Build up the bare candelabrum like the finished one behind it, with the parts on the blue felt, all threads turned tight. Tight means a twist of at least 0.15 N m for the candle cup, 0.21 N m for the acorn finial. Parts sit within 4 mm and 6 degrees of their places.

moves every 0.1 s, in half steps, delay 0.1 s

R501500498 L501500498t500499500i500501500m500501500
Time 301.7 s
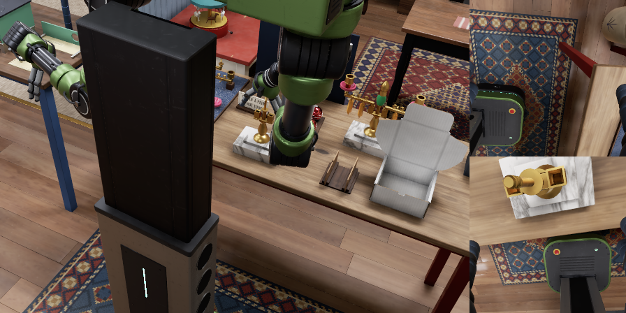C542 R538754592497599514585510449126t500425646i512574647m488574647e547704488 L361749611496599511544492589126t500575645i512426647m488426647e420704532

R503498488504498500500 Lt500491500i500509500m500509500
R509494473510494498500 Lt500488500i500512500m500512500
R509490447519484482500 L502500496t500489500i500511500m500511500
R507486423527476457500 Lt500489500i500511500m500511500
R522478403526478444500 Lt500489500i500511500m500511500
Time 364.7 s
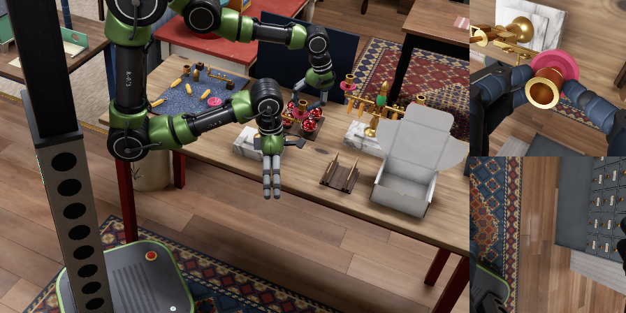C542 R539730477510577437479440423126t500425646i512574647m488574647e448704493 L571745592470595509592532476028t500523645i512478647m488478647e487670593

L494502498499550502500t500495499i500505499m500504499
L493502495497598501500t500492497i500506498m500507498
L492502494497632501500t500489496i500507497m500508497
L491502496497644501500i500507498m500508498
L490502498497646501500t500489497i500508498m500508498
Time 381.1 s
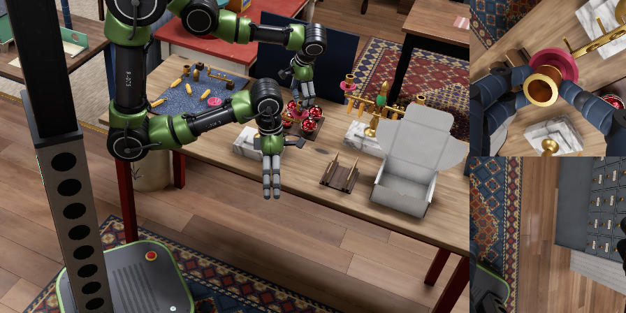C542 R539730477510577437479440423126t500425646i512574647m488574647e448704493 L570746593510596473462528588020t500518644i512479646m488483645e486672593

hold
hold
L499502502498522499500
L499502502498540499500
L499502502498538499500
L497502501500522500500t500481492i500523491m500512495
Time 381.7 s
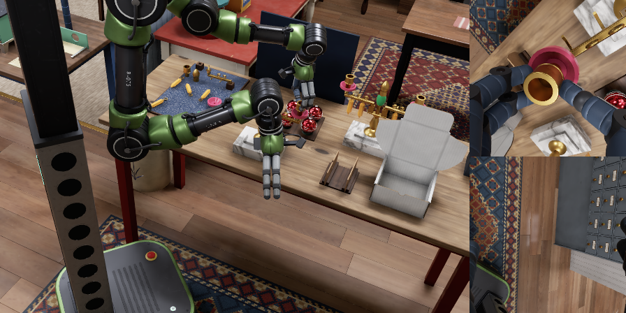C542 R539730477510577437479440423126t500425646i512574647m488574647e448704493 L570746593506596472475529592019t500517643i512478646m488485645e486671593

hold
hold
hold
L497502501498520499500
L497502501498538499500
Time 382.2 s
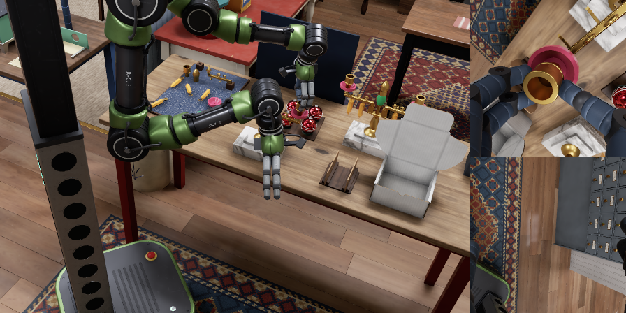C542 R539730477510577437479440423126t500425646i512574647m488574647e448704493 L570746593504596472480529594018t500517643i512478646m488485645e486671593

L497502503498536499500t500482493i500524490m500511496
hold
Li500526489m500509497
Lt500481493i500528488m500509497
hold
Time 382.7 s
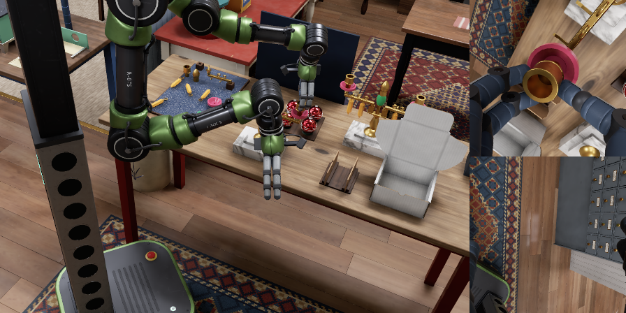C542 R540730477510577437479440423126t500425646i512574647m488574647e448704493 L571746593500596471496529596017t500516643i512477647m488487644e486671593

Lt500486495i500522492m500506498
Lt500495498i500508498m500502499
Lt500501500i500499500m500499500
Lt500502500i500498500m500498500
L493498501t500503500i500498500m500498500
L493482501t500504500i500497500m500497500
L492464503t500509501i500496499m500489501
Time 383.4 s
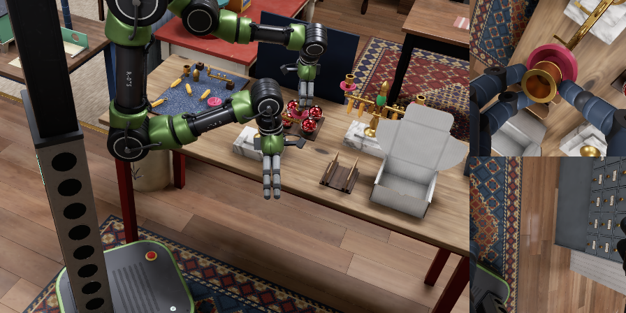C542 R539730477510577437479440423126t500425646i512574647m488574647e448704493 L571745593499596471497529596025t500520644i512473647m488483645e486672593

L483452519501500492500i500498499m500487501
L471452538502500479500t500506501i500501499m500488501
L454472563506500461500t500503501i500502500m500495501
L442490580509500447500m500500501
L433506595515498439500t500496500i500505500m500504500
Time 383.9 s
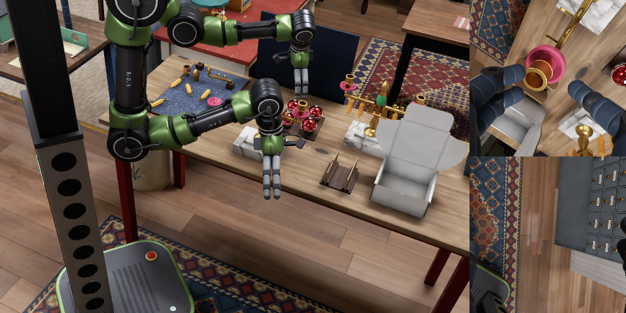C542 R539730477510577437479440423126t500425646i512574647m488574647e448704493 L565737602517595474502526596040t500528645i512472647m488471647e468688596

L425516609521500440500i500505500m500505500
L419526620526504448500t500495500i500505500m500505500
L415534627532508466500t500496500i500504500m500505500
L420538627533512484500t500500501i500501500m500501500
L422540626535514495500t500495499i500504499m500504499
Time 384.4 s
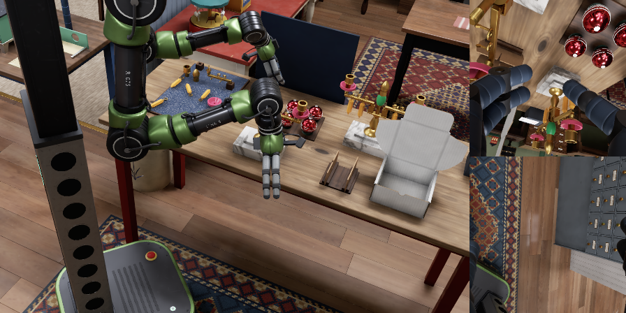C542 R539730478510577437479440423126t500425646i512574647m488574647e448704493 L549742628547588489513505599028t500523645i512478646m488477647e436702599

L424542626534514502500t500499500i500501500m500502500
L422542626535514504500t500495498i500503499m500503499
L421544625536514507500t500501500i500500501m500501500
L421544625535514509500
L421544625533514510500t500502501m500500501
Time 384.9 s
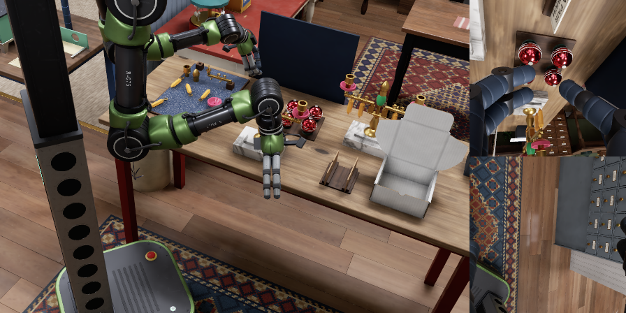C542 R539730478510577437479440423126t500425646i512574647m488574647e448704493 L533751656544590507524481595024t500520645i512480647m488479646e425704600

L422544626532512511500
L425544625524512519500
L428542624507510534500
L432538623491510546500
L439536613475508553500
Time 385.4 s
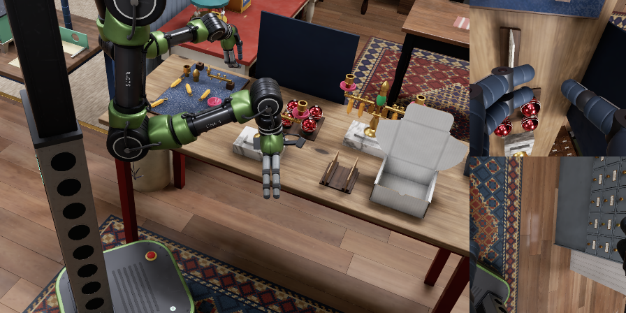C542 R539730478510577437479440423126t500425646i512574647m488574647e448704493 L516761684528595514537476590025t500521645i512479647m488479647e428703606

L447530599470506550500
L457524581473504538500
L463516562480502526500
L471512542489502515500
L480506526495500507500
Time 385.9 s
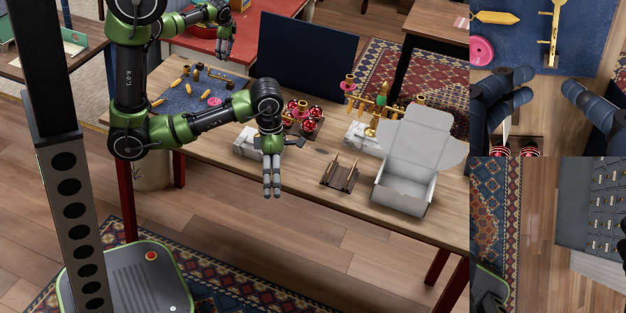C542 R539730478510577437479440423126t500425646i512574647m488574647e448704493 L506766701501600496543503590025t500521645i512479647m488479647e440696624

hold
hold
hold
hold
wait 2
L502502496
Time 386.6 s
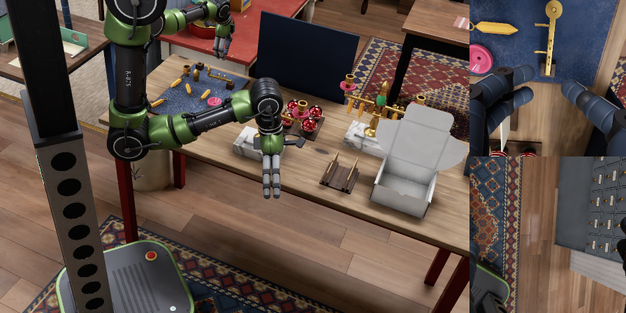C542 R539730478510577437479440423126t500425646i512574647m488574647e448704493 L505766703500600495543504590025t500521645i512479647m488479647e441696625

hold
hold
hold
L498502499
R498510499e504508500 L498510499e502508501
R498526499e504524500 L498524499e502522501
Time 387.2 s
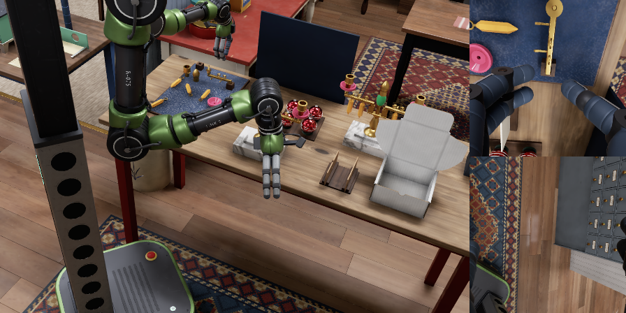C542 R539730478510577437479440423126t500425646i512574647m488574647e448705493 L506767703500600495543504590025t500521645i512479647m488479647e441696625

R498544499e504540500 L498542499e502538501
R499556497e502550501 L498554499e502548501
R499558497e502552501 L498556499e502552501
R499550497e506552501 L498548499e500552500
R498532499e506538501 L499530497e500538500
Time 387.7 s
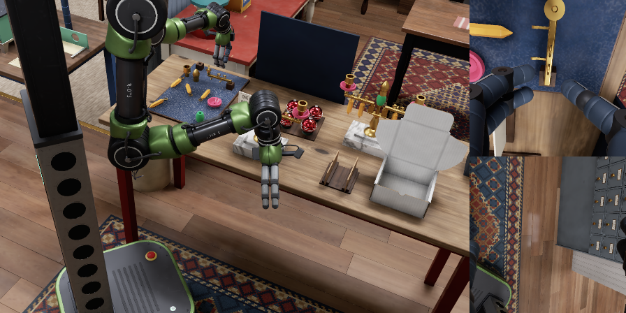C542 R539741478510577437479440423126t500425646i512574647m488574647e448714493 L505777703500600495543504590025t500521645i512479647m488479647e441705626

hold
hold
hold
L499522497
R499502497 L498544495
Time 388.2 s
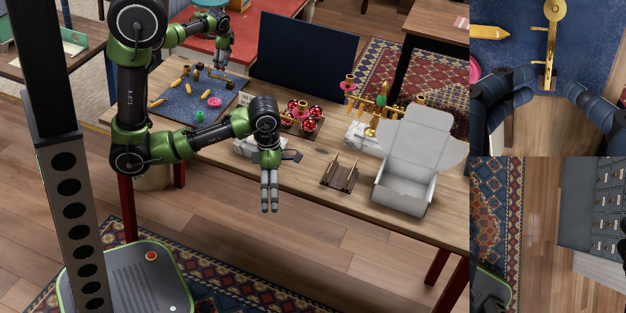C542 R539742478510577437479440423126t500425646i512574647m488574647e448717493 L505780702500600495543504590025t500521645i512479647m488479647e441708625

L498562495
L499568497502498501500
L499560497
L499548497t500496500i500505500m500505500
L499528497501500498500t500495500i500506500
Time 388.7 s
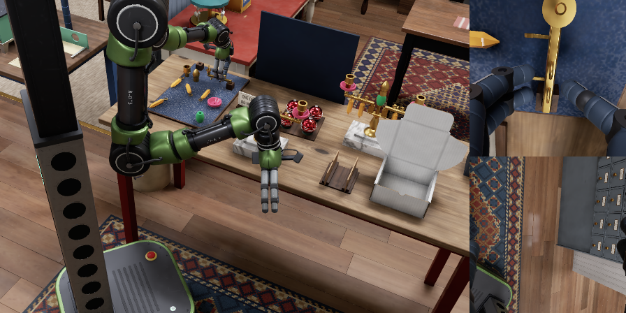C542 R539742478510577437479440423126t500425646i512574647m488574647e448717493 L505793702500600496542504590023t500521645i512480647m488480647e444706628

Lt500495500i500506500m500506500
L498504499t500495500i500506499m500506499
Lt500495500i500506499m500506499
Lt500495500i500506500m500505500
Lt500501500i500505500m500504500
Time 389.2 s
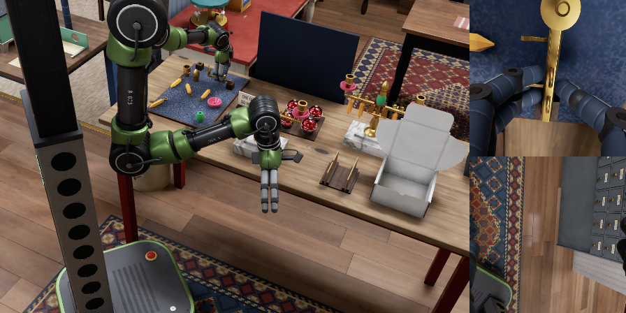C542 R539742478510577437479440423126t500425646i512574647m488574647e448717493 L505794702500600496543503590008t500514646i512489647m488489646e444706628

Lt500501500i500500499m500501500
Lt500489495i500507496m500506497
Lt500479490i500513494m500512494
L498498499t500473485i500519491m500518491
L498482499t500475486
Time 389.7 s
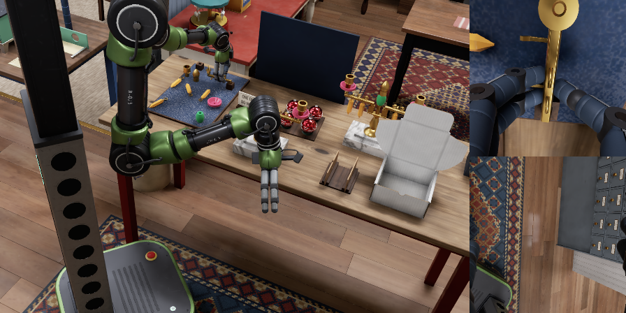C542 R539742478510577437479440423126t500425646i512574647m488574647e448717493 L505794702500600496543503590004t500512644i512491646m488490646e444706628

L498464499t500476487m500518491
L497448497
L499438493504500495500i500519491
L504432469518498484500
L510424441535496469500
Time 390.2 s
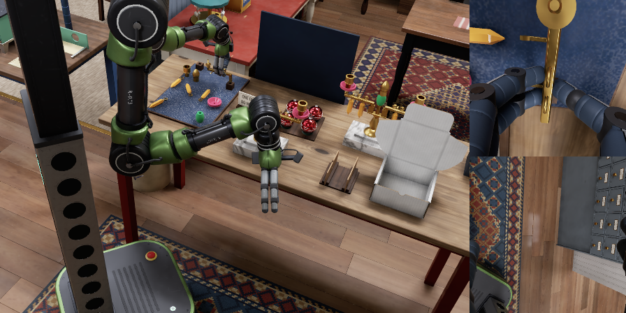C542 R539742478510577437479440423126t500425646i512574647m488574647e448717493 L506783701504600499542499591004t500511644i512490646m488490646e439709623

L516420402546496452500
L519418373548496444500
L526420357529496453500
L533426351506498470500
L537432353491498485500
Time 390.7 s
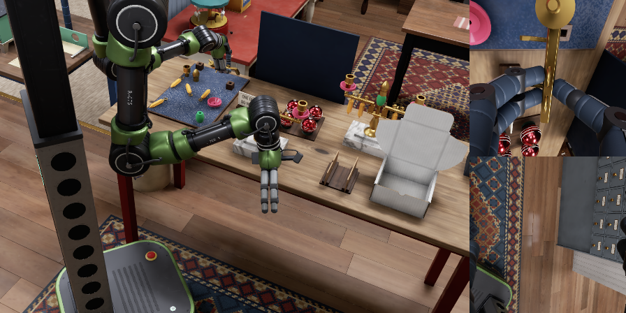C542 R539742477510577437479440423126t500425646i512574647m488574647e448717493 L511766676534591525533464587004t500511644i512490646m488490646e417717596

L538440351484498491500
L538444349483498493500
L537446346481500494500
L536452344480504500500t500477488i500520490
L537456346478506510500
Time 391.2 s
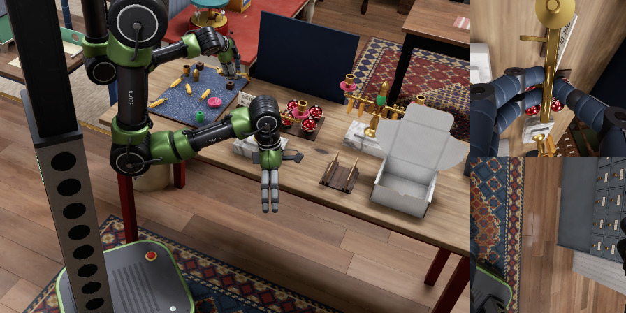C542 R539742478510577437479440423126t500425646i512574647m488574647e449717493 L519753643538591514531473591004t500511644i512490646m488490646e411717593

L540466356476508531500
L539476369474510550500
L535492387478510556500
L528504410484510552500
L517516440491506535500
